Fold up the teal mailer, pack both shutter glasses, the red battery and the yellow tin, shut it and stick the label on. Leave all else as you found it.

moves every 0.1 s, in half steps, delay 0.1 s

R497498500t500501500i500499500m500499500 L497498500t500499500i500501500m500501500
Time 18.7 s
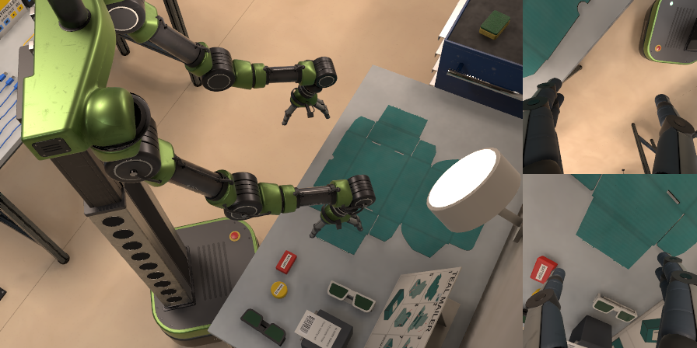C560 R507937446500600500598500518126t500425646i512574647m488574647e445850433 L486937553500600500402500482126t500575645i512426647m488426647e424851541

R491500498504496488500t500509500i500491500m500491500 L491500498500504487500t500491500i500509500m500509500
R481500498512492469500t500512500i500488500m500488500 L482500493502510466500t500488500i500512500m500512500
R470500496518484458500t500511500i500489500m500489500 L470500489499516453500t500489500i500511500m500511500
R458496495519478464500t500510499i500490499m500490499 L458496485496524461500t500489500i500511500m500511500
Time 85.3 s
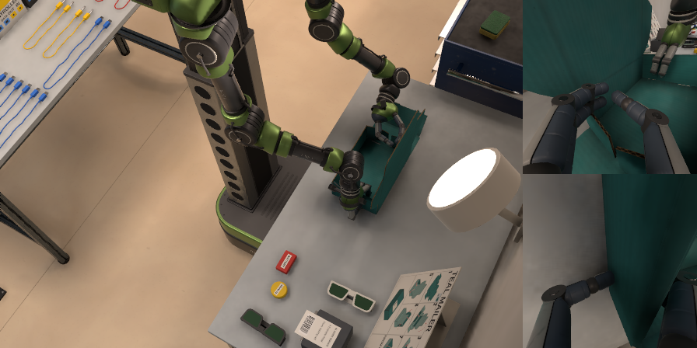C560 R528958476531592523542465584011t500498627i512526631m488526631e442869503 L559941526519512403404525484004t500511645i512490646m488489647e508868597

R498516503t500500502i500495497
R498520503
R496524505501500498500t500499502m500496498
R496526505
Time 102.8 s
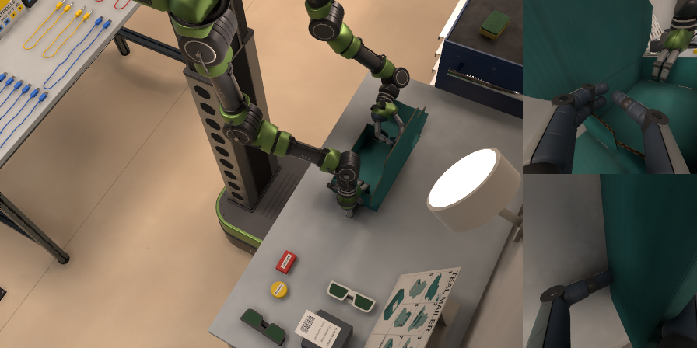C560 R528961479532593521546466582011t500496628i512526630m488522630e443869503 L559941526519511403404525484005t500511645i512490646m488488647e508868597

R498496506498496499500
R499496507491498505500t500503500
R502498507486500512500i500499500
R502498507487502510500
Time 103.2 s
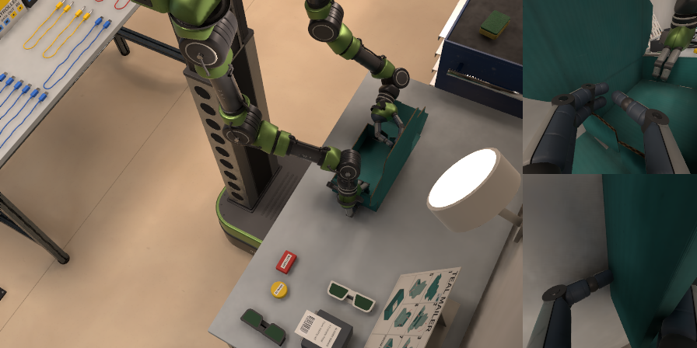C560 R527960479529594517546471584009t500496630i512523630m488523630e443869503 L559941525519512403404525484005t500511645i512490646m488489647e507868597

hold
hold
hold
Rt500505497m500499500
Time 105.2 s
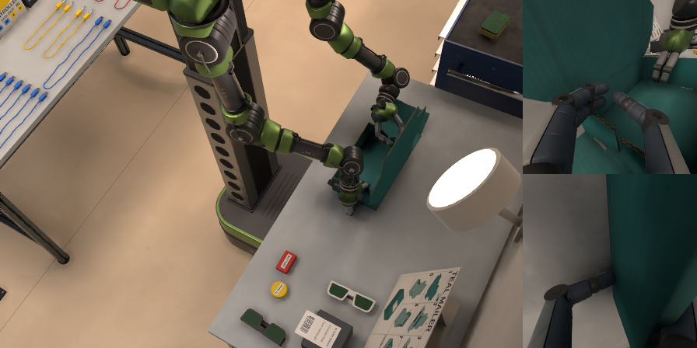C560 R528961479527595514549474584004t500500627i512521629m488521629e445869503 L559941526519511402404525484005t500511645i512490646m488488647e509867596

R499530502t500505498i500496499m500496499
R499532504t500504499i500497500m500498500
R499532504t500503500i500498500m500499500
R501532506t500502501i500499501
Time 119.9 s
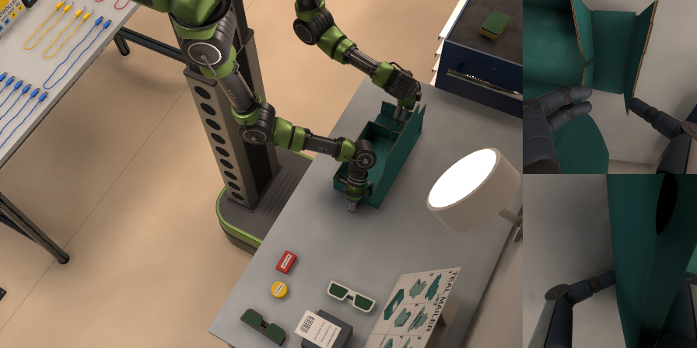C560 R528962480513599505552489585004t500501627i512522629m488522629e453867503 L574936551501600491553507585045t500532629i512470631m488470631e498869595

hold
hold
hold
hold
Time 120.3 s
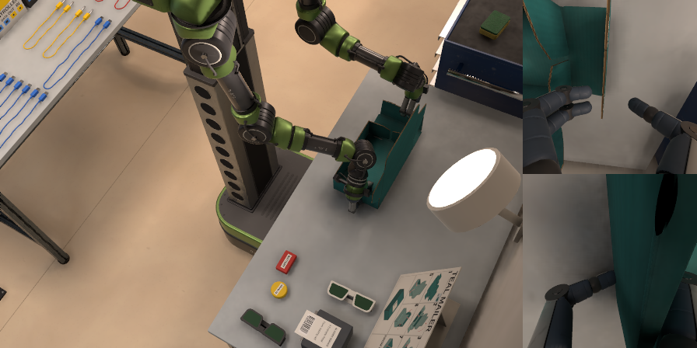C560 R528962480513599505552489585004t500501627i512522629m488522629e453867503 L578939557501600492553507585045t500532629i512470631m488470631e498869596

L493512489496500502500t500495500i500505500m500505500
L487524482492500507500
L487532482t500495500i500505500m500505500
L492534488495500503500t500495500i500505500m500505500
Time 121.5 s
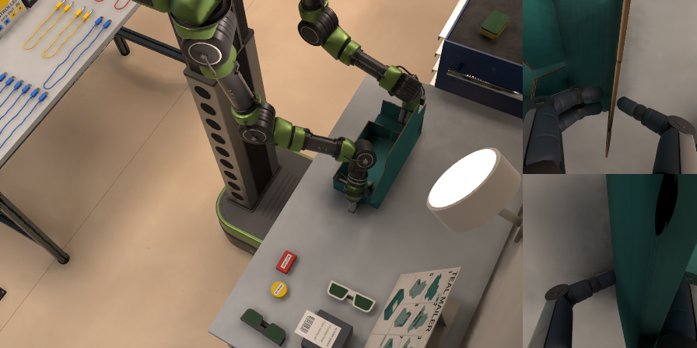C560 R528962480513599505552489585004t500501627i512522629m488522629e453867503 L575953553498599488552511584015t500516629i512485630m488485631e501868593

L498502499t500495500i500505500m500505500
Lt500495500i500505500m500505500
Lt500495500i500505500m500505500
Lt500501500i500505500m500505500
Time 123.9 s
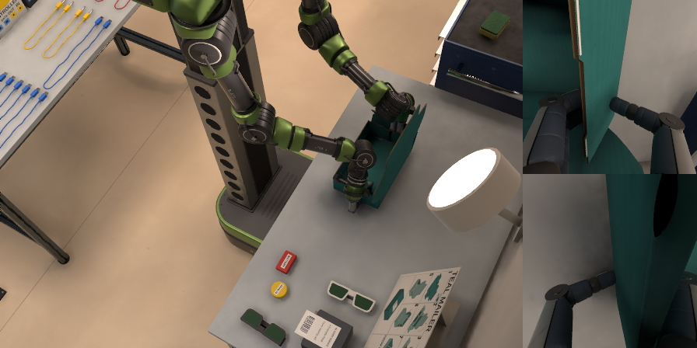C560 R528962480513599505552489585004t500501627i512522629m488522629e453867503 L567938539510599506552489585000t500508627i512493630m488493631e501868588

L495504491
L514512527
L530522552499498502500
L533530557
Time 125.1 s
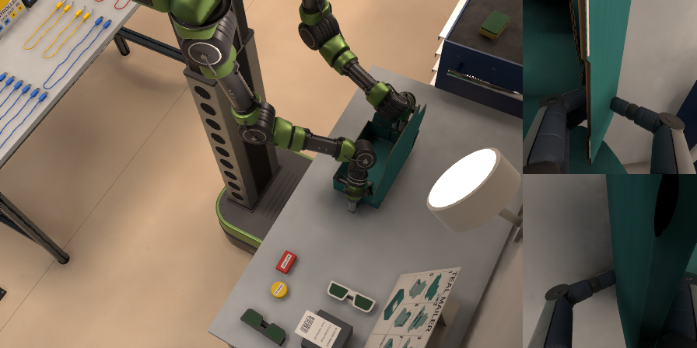C560 R528962480513599505552489585004t500501627i512522629m488522629e453867503 L570941544512599510551486585000t500508627i512493630m488493630e501868588

L500500503t500503500i500497500m500497500
Lt500503500i500496500m500496500
L500498503t500508501i500491500m500490500
Lt500517501i500484500m500484500
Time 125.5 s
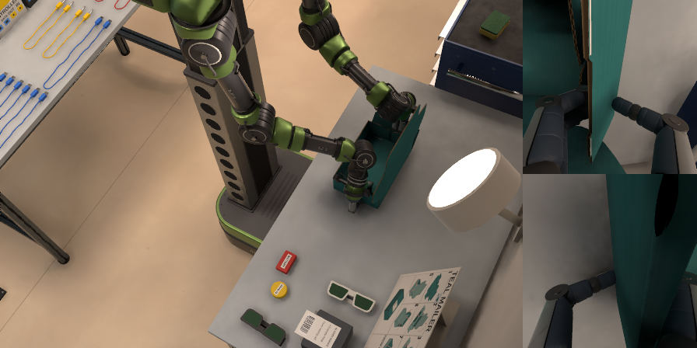C560 R528962480513599505552489585004t500501627i512522629m488522629e453868503 L570942544512599509551486585008t500513628i512489630m488488631e501868589

L499492502t500519501i500482500m500482499
L493462492497500500500i500486500m500486500
L488430486495500503500t500506501
L493422489487502507500i500496500
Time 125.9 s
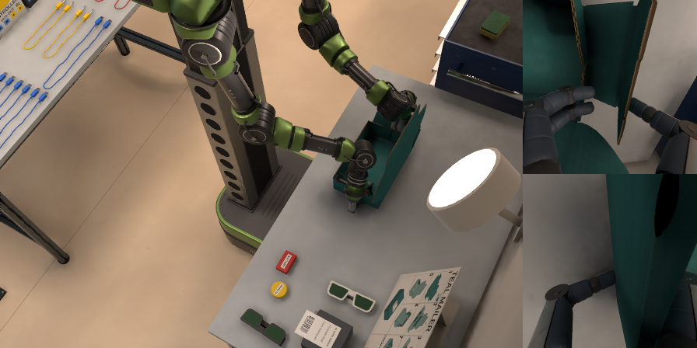C560 R528962480513599505552489585004t500501627i512522629m488522629e453868503 L569938544511599509551487585042t500531629i512472630m488472630e501868589

L502438504480502512500
L511464522473502517500
L518480535468502521500t500501500
L523490539465502521500
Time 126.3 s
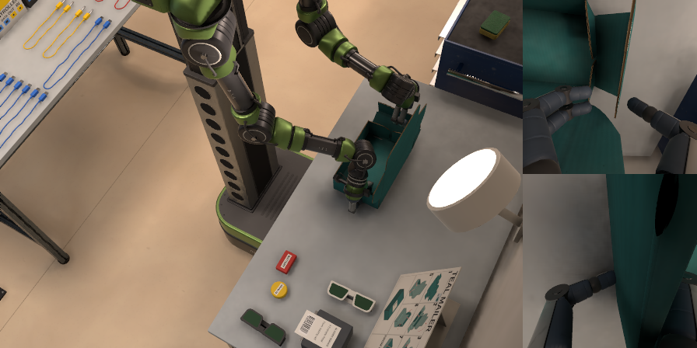C560 R528962480513599505552489585004t500501627i512522629m488522629e453867503 L570928545502600494552504585045t500531630i512470630m488469631e498869594

L525492543464502520500
L523494542464502520500
L522492540467502519500
L515494530476500514500
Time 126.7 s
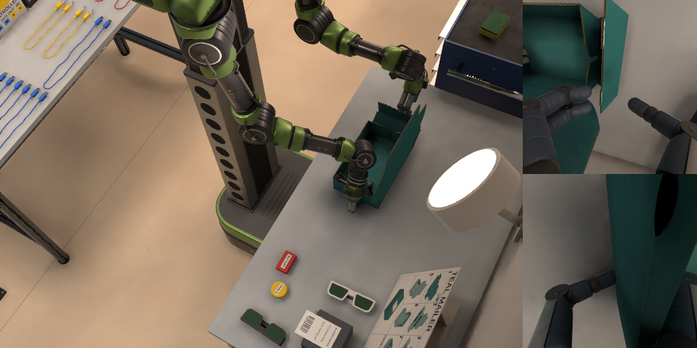C560 R528962480513599505552489585004t500501627i512522629m488522629e453867503 L574927551489596473551528581045t500532630i512469630m488469631e497869597

hold
hold
hold
hold
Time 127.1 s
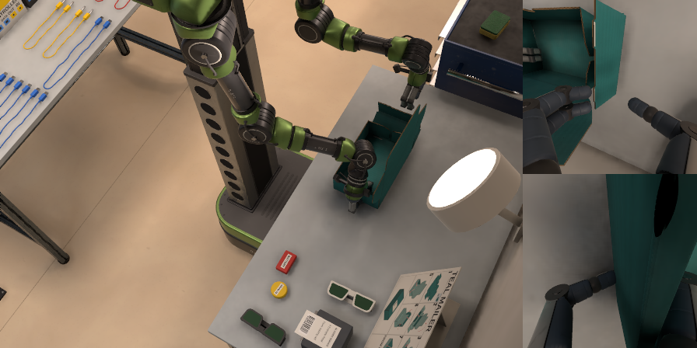C560 R528962480513599505552489585004t500501627i512522629m488522629e453867503 L575927553486594468550534579045t500532630i512469630m488469631e498869597

L502524530488502496500
L505550558476504491500
L504582562472504493500
L502596540474502497500
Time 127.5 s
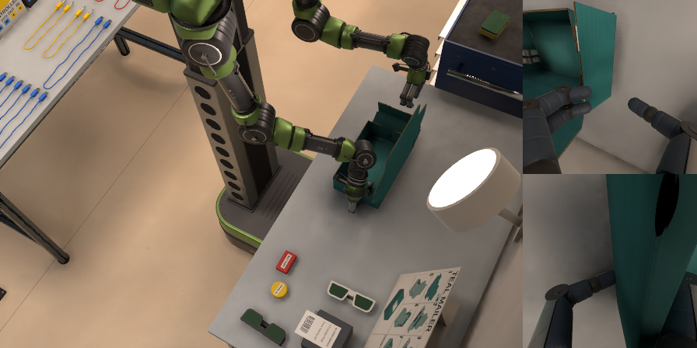C560 R528962480513599505552489585004t500501627i512522629m488522629e453868503 L576934560488590459552541575045t500532630i512469630m488469631e493869600

L498598512476502504500
L491588493476504511500
L483560473472504516500
L474532462465506521500
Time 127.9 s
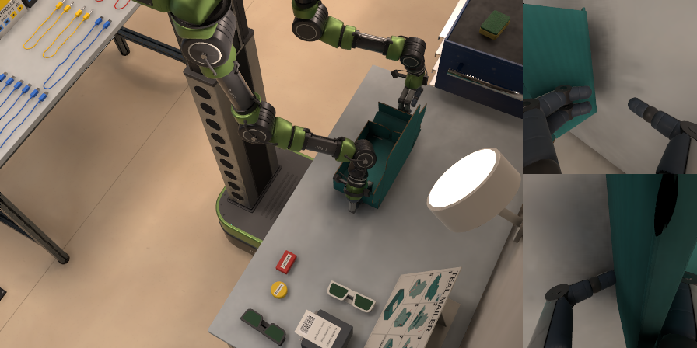C560 R528962480513599505552489585004t500501627i512522629m488522629e453867503 L575949560482582446551554567045t500532630i512469630m488469631e496869599

L466514453461506523500
L466506450460508522500
L466502450467506519500
L466496450476504514500
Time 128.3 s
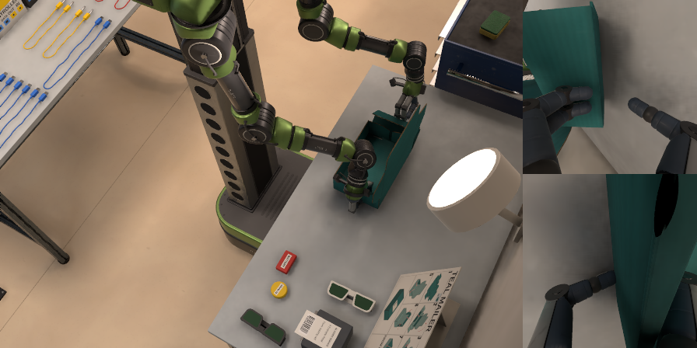C560 R528962480513599505552489585004t500501627i512522629m488522629e453867503 L569950551470566431545574550044t500532630i512471628m488469631e500869599

L466488453485502509500i500497503
L469478455
L471472456507498495500i500499502
L474468456520496488500
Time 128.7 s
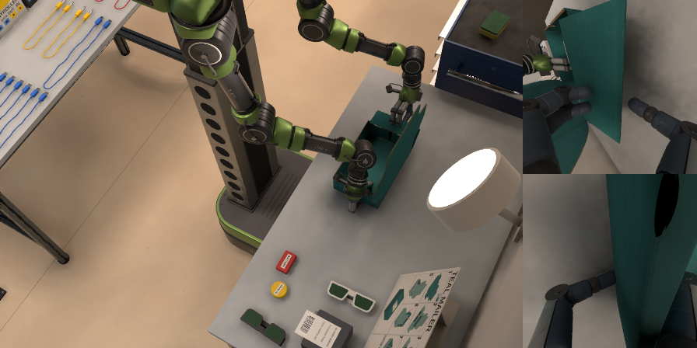C560 R528962480513599505552489585004t500501627i512522629m488522629e453868503 L564947543467561428543578546046t500532630i512468631m488469631e498869599

L474474456532494482500i500500501
L474480456539494477500t500499500
L477488458541492474500i500501500
L480494464541492474500
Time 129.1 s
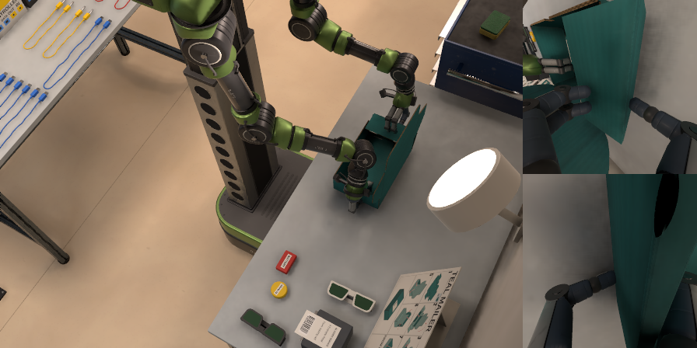C560 R528962480513599505552489585004t500501627i512522629m488522629e453867503 L560944536478578442549561562047t500533630i512468632m488469631e491869600

L488500470541492474500i500501499
L496502476540492476500i500501499
L503504480540492476500t500499500i500499500m500501500
L505508484541492474500t500497499i500501500m500503499
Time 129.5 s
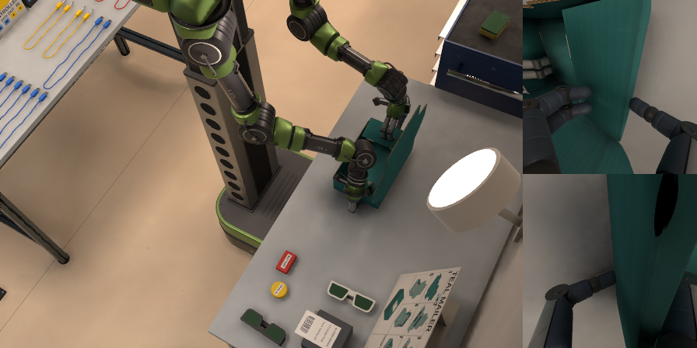C560 R528962480513599505552489585004t500501627i512522629m488522629e453867503 L559945533493592461553536577046t500533630i512469631m488470631e493869599

L506518489541494474500t500496499
L504530495540494476500t500496498i500503499m500503499
L506540505531494481500t500496499i500503499m500503500
L507548513523496487500t500498500
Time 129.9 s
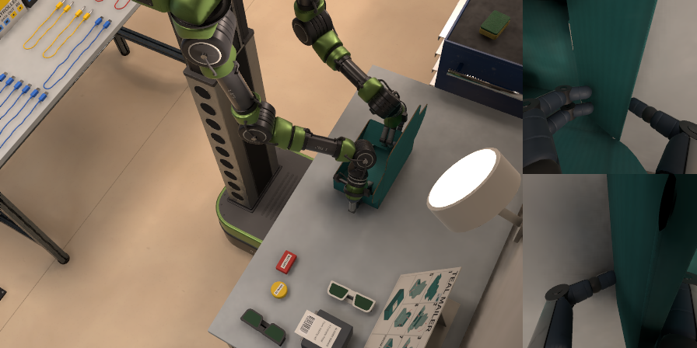C560 R528962480513599505552489585004t500501627i512522629m488522629e453867503 L561949532508598483553510584040t500529628i512471630m488473630e497869593

L509544517
L508534516504500501500
Lt500504501i500498501m500495501
L502508507500500503500m500494501
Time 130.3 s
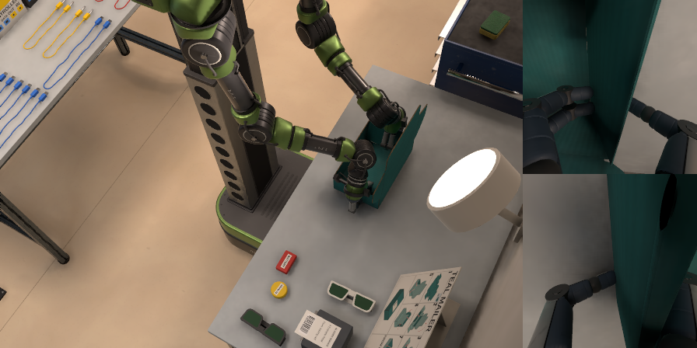C560 R528962480513599505552489585004t500501627i512522629m488522629e453867503 L562955534510599488553505585040t500529629i512471630m488473630e499868590

hold
Lt500501500m500498500
Lm500501500
Lm500501500
L500502503t500495500m500505500
L502504504496502502500m500505500
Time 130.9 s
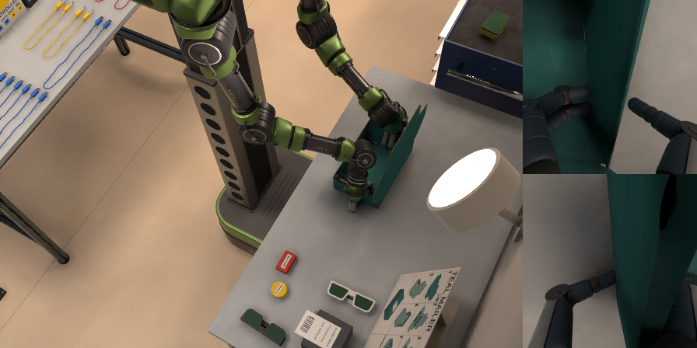C560 R528962480513599505552489585004t500501627i512522629m488522629e453867503 L563955535509599488553505585046t500532629i512469631m488469631e499868590

L505504507495502503500t500495500m500505500
L507506508492502504500t500495500m500500499
L507506508493502505500t500495500
L504510508493502502500t500495500m500501499
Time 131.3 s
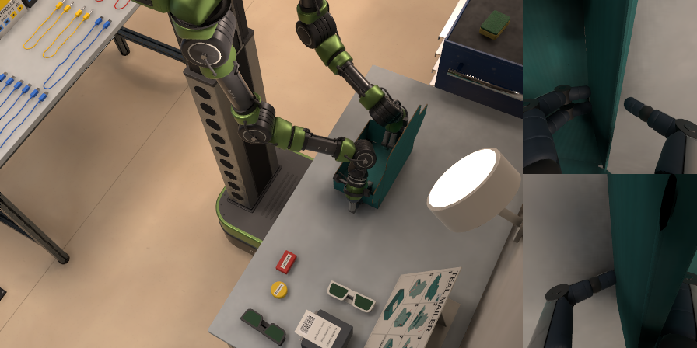C560 R528962480513599505552489585004t500501627i512522629m488522629e453867503 L563956535507599485554509584039t500525629i512468631m488469631e499868591

L502510507493500502500t500495500i500501500m500501500
L501512508494500501500t500495500i500501500m500501500
Ri500493497 L499514507496500502500t500495500
L499516507496502502500t500495500m500501500
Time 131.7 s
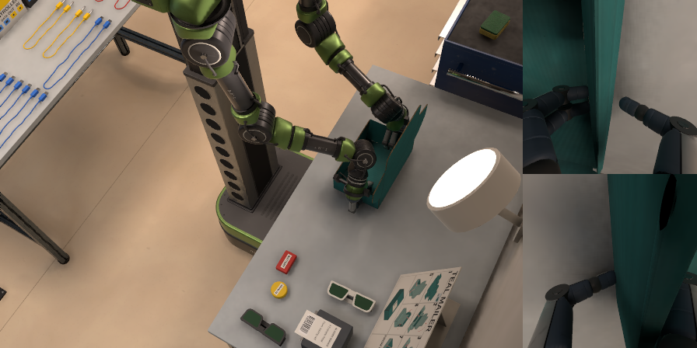C560 R528962480513599505552489585004t500501627i512522629m488522629e453867503 L564957536506598481554513583034t500519629i512467631m488468630e498868592

L499516507496502502500t500495500m500501500
L498516509496502502500t500495500m500501500
L498514509496500502500t500495500
L498510509496500502500t500495500
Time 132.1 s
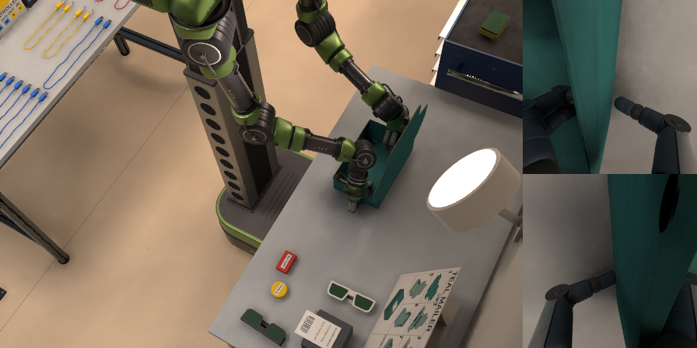C560 R528962480513599505552489585004t500501627i512522629m488522629e453867503 L564959536504597478555516582029t500513629i512466631m488467630e498869593

L497506507495500503500t500495500
L498506506495502503500t500495500
L498506506495502503500t500499499i500504500m500503500
L497504507496502502500t500494495i500510498m500509498
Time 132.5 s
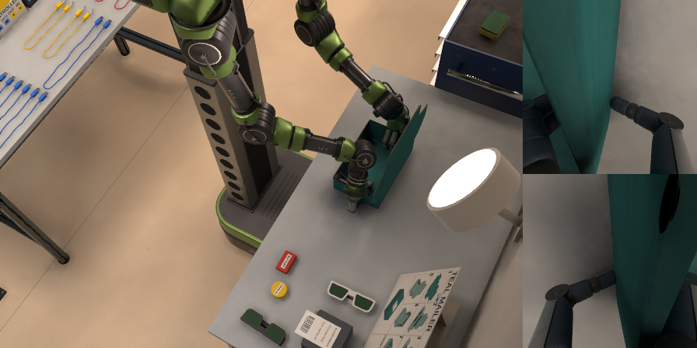C560 R528962480513599505552489585004t500501627i512522629m488522629e453867503 L564960536502597475554520581024t500507630i512466631m488467630e498869594

Lt500489490i500515495m500514496
L498504506t500486489i500518494m500516495
Lt500489491i500515495
Lt500489493i500513496m500512496
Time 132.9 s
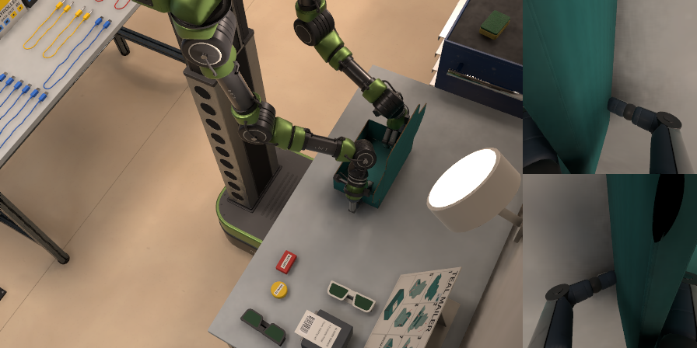C560 R528962481513599505552489585004t500501627i512522629m488522629e453868503 L563960537502596474555521581012t500502624i512473629m488474629e497869594

Lt500490495m500511497
Li500511497
Lt500489495
Lt500489494i500511496m500511496
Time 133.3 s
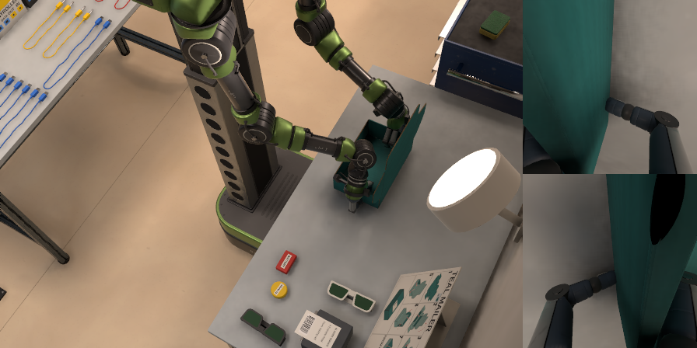C560 R528962481513599505552489585004t500501627i512522629m488522629e453867503 L564961537502597474555521581009t500502625i512476629m488476629e497869594

hold
hold
hold
L497504498496500502500
L497508500495500503500i500512495m500511495
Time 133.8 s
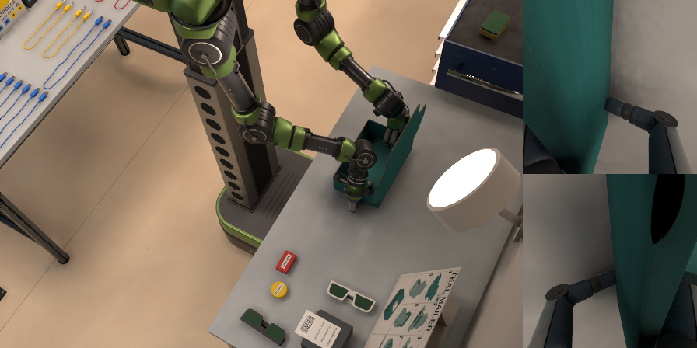C560 R528962481513599505552489585004t500501627i512522629m488522629e453867503 L564961538502596474555521581008t500501626i512476630m488477629e497869594

L496512502493500505500
L496516502493500505500
L495520503492500504500
L495524506491500505500t500491496
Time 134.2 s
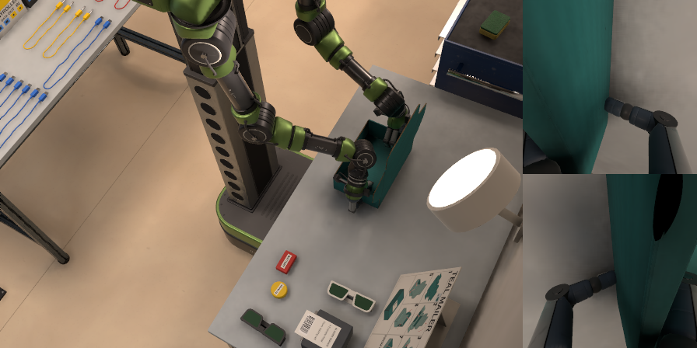C560 R528962481513599505552489585004t500501627i512522629m488522629e453867503 L564961537500596471554524581006t500501625i512477629m488477629e498869594

Lt500489492
hold
hold
L493524505
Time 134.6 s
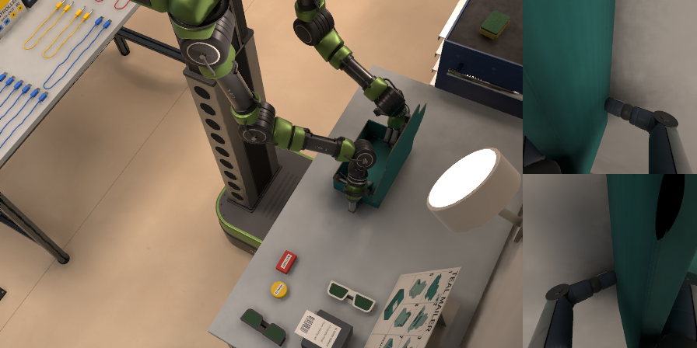C560 R528962480513599505552489585004t500501627i512522629m488523630e454867503 L564961537500596470553525581006t500501624i512478629m488478629e498869594

hold
hold
hold
hold
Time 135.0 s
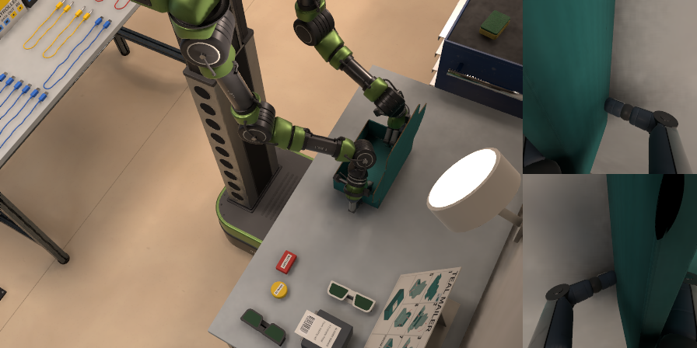C560 R528962480513599505552489585004t500501627i512522629m488523630e453867503 L564961537501596471553524581005t500501624i512479629m488479629e498869594

hold
L495526503
L494528501t500490494i500507497m500507497
L494530501t500491496m500506498
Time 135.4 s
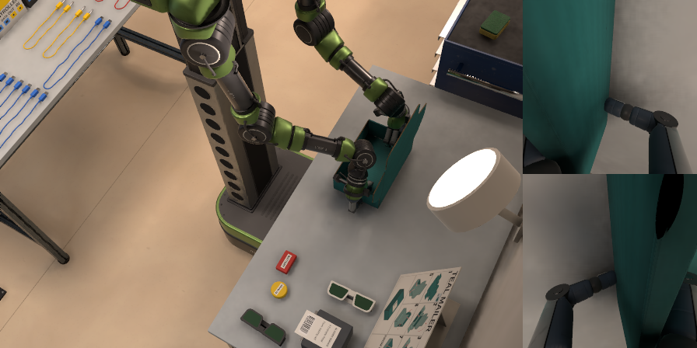C560 R528962480513599505552489585004t500501627i512522629m488523630e453867503 L564961537501596471553524581004t500500624i512479628m488479628e498869594

L494532498i500506498
Lt500492496m500505498
Li500505498
hold
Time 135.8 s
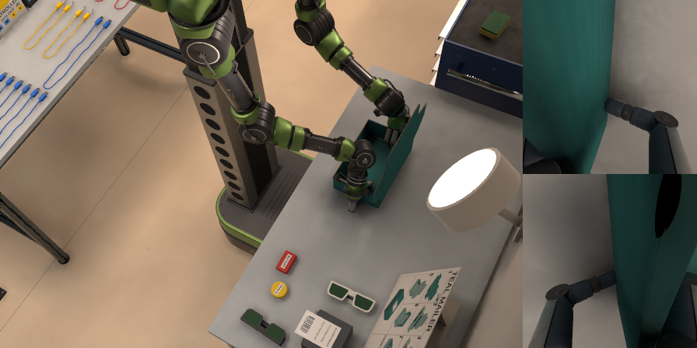C560 R528962481513599504552489585004t500501627i512522629m488523630e454867503 L564961537501596471553524581004t500501624i512479628m488479628e498869594

Lt500492497
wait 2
Lt500494499i500503499m500503499
L494534498t500496500i500501500m500501500
Lt500497501
Li500500501m500500501
Lt500497501
Lt500498502m500499500
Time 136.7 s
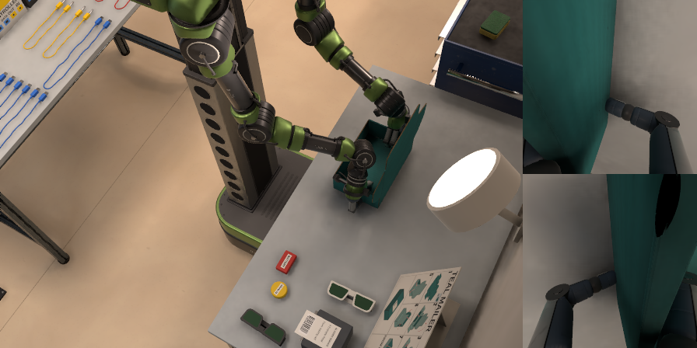C560 R528962481513599504552489585004t500501627i512522629m488523630e454867503 L564961537500595470553525581007t500502624i512477629m488478629e498869594

L496534499495504503500i500501500
Li500501500
hold
Lt500498502i500501500
